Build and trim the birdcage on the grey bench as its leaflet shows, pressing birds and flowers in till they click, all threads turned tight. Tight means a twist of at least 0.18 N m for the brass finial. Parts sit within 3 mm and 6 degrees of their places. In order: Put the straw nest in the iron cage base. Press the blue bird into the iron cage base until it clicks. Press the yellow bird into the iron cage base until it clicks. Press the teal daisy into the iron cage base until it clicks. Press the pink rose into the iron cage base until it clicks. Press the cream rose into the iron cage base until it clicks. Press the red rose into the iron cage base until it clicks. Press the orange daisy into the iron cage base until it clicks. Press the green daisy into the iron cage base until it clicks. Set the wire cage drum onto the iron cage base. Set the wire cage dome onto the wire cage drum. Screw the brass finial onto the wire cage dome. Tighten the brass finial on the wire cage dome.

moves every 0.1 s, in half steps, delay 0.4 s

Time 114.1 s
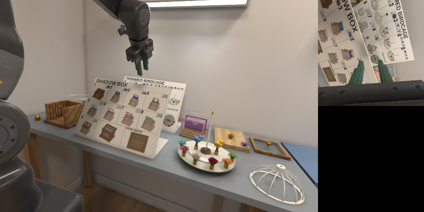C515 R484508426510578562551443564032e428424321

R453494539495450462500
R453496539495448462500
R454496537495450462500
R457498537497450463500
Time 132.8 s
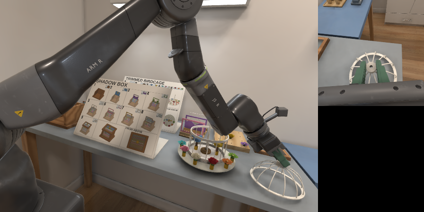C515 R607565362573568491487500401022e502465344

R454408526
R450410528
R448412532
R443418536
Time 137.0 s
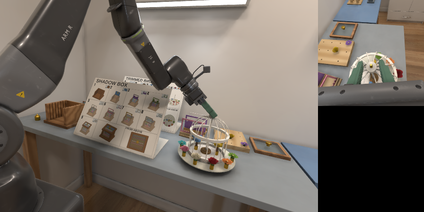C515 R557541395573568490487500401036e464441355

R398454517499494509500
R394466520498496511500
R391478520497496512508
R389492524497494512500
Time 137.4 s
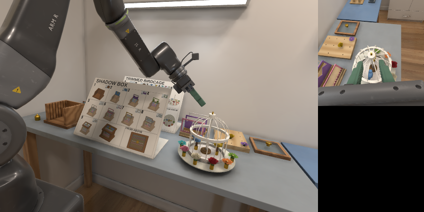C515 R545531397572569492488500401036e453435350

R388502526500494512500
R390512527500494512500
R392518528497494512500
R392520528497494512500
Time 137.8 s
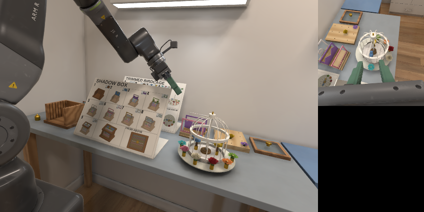C515 R519523403566575494493498400036e440430344

R391522529499494513500
R389522528499494513500
R390522527499494513500
R392522528499492513500
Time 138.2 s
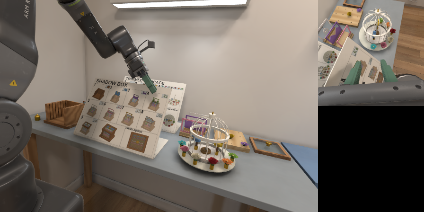C515 R495526409560580496498497400044e432428342

R392522528498492515500
R389522528498494515500
R389522528498494515500
R391522529498492515500
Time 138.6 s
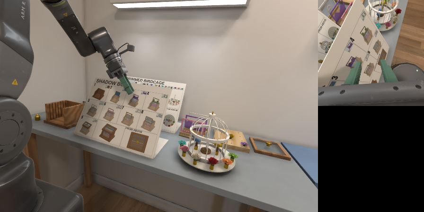C515 R471531415553585499504496400044e425428343

R392522528499492513500
R392522528499494513500
R389522528498494515500
R391522529498492515500
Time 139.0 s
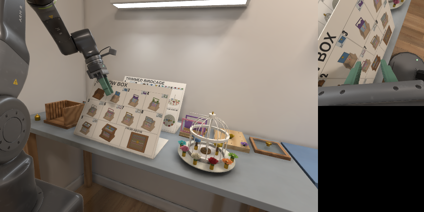C515 R447535422544590500510495401044e419429347

R392522528499492513500
R392520528499492513500
R390520527498494515500
R392520528498494515500
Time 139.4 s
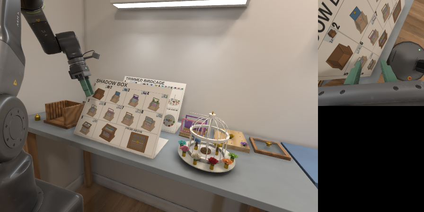C515 R423540428535594501515495401044e412432352

R392522528499494513500
R392522528500494512500
R392522528500494512500
R394524531500494512500
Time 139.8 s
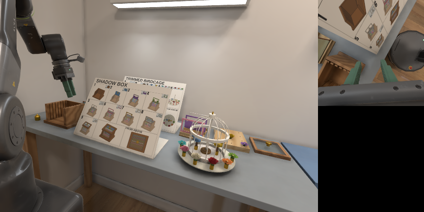C515 R402544434527596501520495402044e403436359

R396526532500494512500
R398532536500494512500
R403538539500494512500
R411548546499494513500
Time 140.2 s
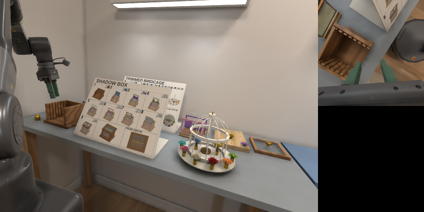C515 R375550441517598501526497404044e393443365

R421556553499494513500
R434566554498494511500
R446572549499496509500
R465566535500498507500
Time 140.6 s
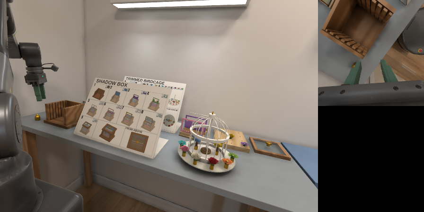C515 R356556449511599501530498405044e382453373

R482550517501498505500
R497526505
R500508500
hold
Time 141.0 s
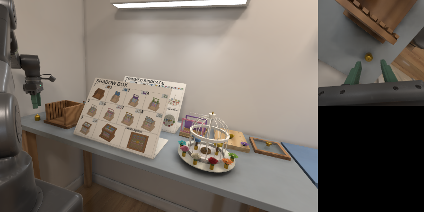C515 R339572461502600500534499406044e373469385

hold
hold
hold
R504498498
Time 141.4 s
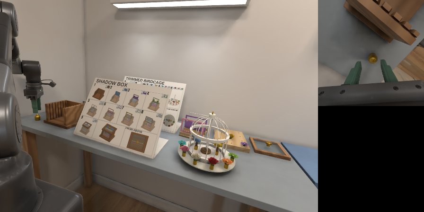C515 R338577463501600500535500406044e371475387

R507498497
hold
R501498498
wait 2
R500508493
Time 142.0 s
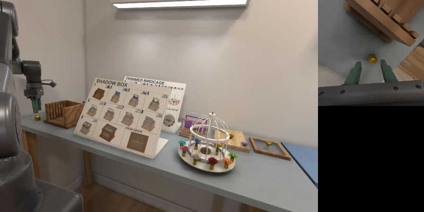C515 R339577463501600500535500406044e371474387

R500520488501500503500
R501534491
R500542496
R501538498
R501526498
R501510498
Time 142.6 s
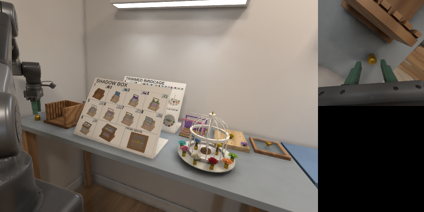C515 R338580462500600500535500406044e371475388

hold
hold
R501498498500500500492
hold
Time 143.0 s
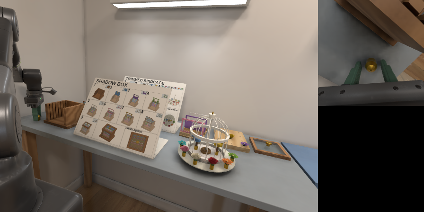C515 R338588462500600500535500406044e369479389

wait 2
R502498497500500500492
R502498497500500500492
R501498498500500500492
R501498498500500500492
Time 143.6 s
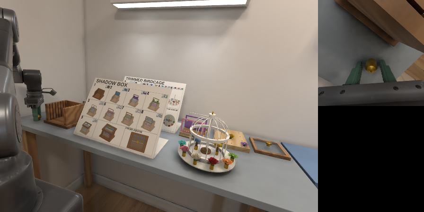C515 R338588462500600500535500406036e369479390

hold
hold
R501498498500500500492
hold
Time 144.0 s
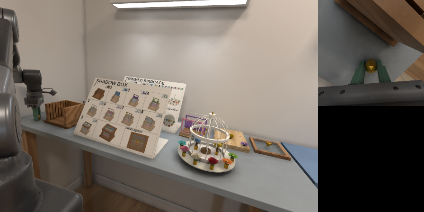C515 R338588461500600500535500406026e369479390

hold
R502476497
R504454493
R514430478
R527416460
R540418442
R550430430
R560442429
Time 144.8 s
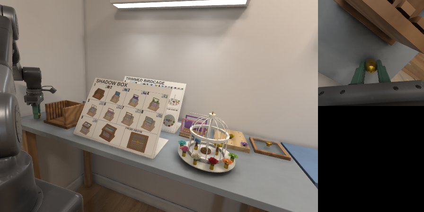C515 R339584461500600500535500406025e370476388

R571450433
R584460443
R593464451
R599470460
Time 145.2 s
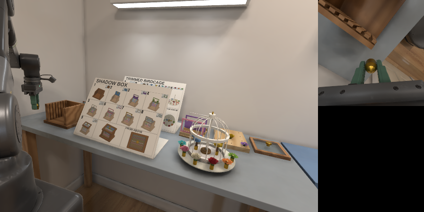C515 R345569452499600500535501406025e378458377

R604474465
R605478470
R604482475
R605484477
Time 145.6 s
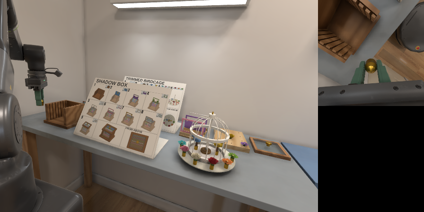C515 R364558437499600500535501406025e390444366

R607482478
R607482478
R607482478
R607484478
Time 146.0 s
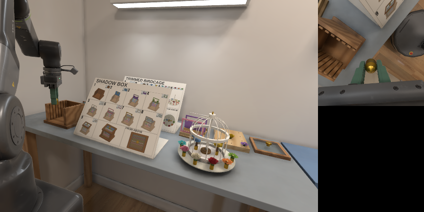C515 R386553430499600500535500406025e402437359

R607484478
R607482478
R607482478
R607482478
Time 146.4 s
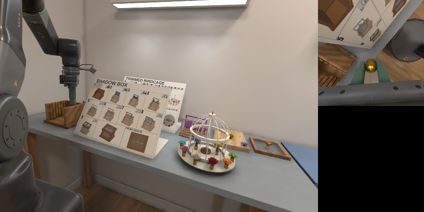C515 R410550425499600500535500406025e413432354

R607484478
R609484480
R608482481
R606482480
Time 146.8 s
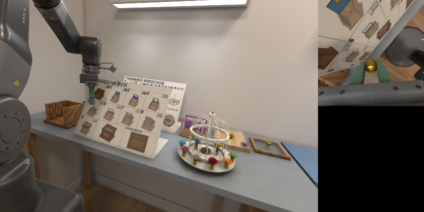C515 R433546420499600500535500406025e421430349

R607482478
R609482480
R606484480
R606484480
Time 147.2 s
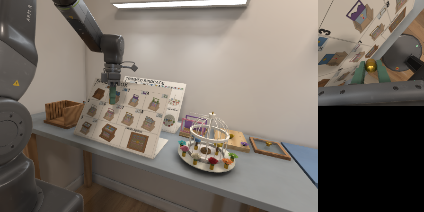C515 R454543416499600500535500406025e429429346

R607484478
R607484478
R606484480
R606482480
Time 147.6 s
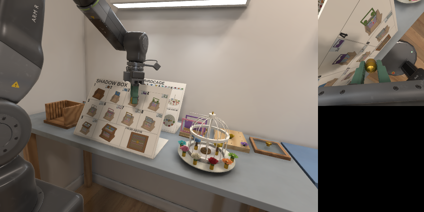C515 R477540411499600500535500406025e437430346

R604482479
R602482478
R602484478
R605486477
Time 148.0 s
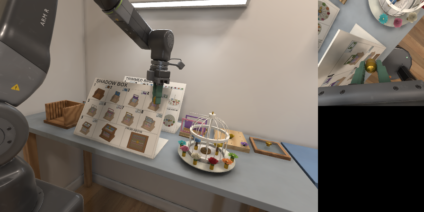C515 R504536406499600500535500406025e447433348

R605488477
R602494478
R595500478
R570512484
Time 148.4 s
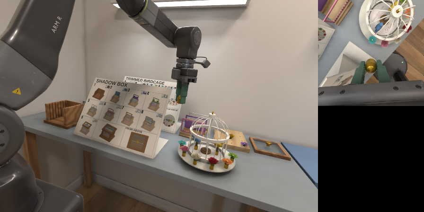C515 R527532401499600500535500406025e459437351

R541520490
R515512495
R501502498
hold
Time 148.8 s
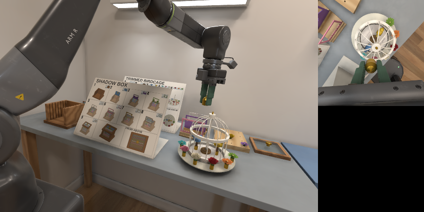C515 R550532396499600500535500406025e473445353

hold
hold
hold
R494498499
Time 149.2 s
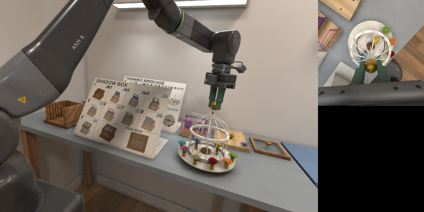C515 R556534395500600500535500406025e477448354

R493498500
hold
hold
hold
R498502499
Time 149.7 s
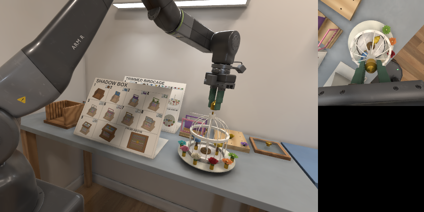C515 R556535395500600500535500406025e477448355

R499506497501498498500
R499510497
R498512499
R498512499
R498510499500508500500
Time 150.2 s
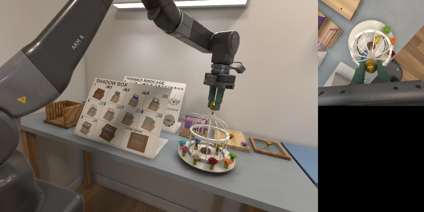C515 R555535396500600500535500406025e477448355

R497506498500546500500
R497502498500586500500
R497502498500606500500
R497502498500610500500
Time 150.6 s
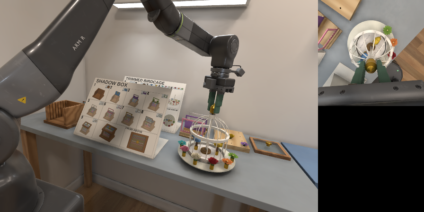C515 R556538395500600500535500406025e478448355

R497502498500608500500
R497502498500608500500
R497502498502608501500
R497502498502608501500
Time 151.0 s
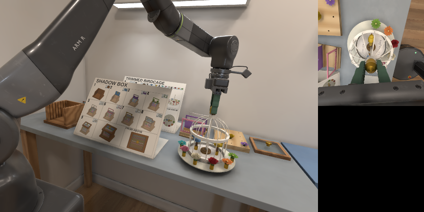C515 R556539395500600500472500404025e478449355

R497500498500610500500
R497500498500610500500
R497500498500608500500
R497500498500608500500
